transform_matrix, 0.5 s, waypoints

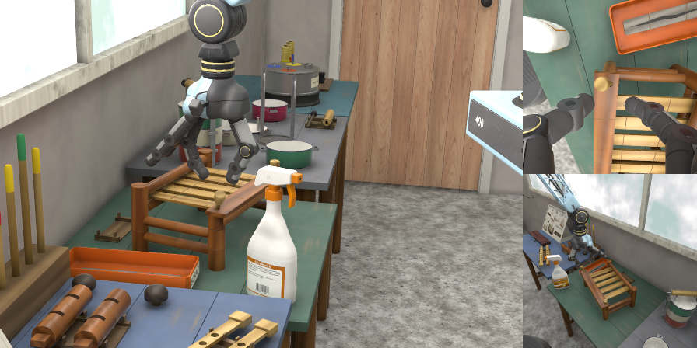R 605 -204 196, 0 0 -100, 86 -51 0, 36, tips 0 -31 175, 30 122 159, 0 28 178, -30 124 157. Camera 698 1230 654, -12 -94 -31, -99 11 3
matrix: 0.508 0.861 -0.004 0.605 0.861 -0.508 -0.004 -0.204 -0.005 -0.002 -1.000 0.196; gripper: 0.036; thumb: 0.000 -0.031 0.175; index: 0.030 0.122 0.159; middle: 0.000 0.028 0.178; ring: -0.030 0.124 0.157

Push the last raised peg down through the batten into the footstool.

matrix: 0.500 0.866 -0.022 0.603 0.858 -0.499 -0.125 -0.192 -0.119 0.043 -0.992 0.189; gripper: 0.031; thumb: 0.000 -0.030 0.175; index: 0.030 0.124 0.157; middle: 0.000 0.027 0.178; ring: -0.030 0.125 0.157
